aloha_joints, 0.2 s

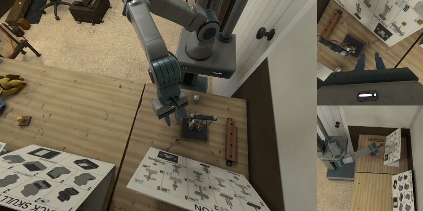R joints 69 58 91 103 124 -66 -7, 576 -76 1003, 24 20 -95, 64 -77 0, 28. Torso joints 476. Base. Camera 760 -78 1526, -40 -11 -91, -21 98 -2
[1.196, 1.005, 1.594, 1.796, 2.170, -1.159, -0.127, 0.26, 0.476, 0.000, 0.000, 0.000]

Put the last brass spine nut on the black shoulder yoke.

[1.134, 1.074, 1.570, 1.729, 2.149, -1.206, -0.304, 0.26, 0.476, 0.000, 0.000, 0.000]
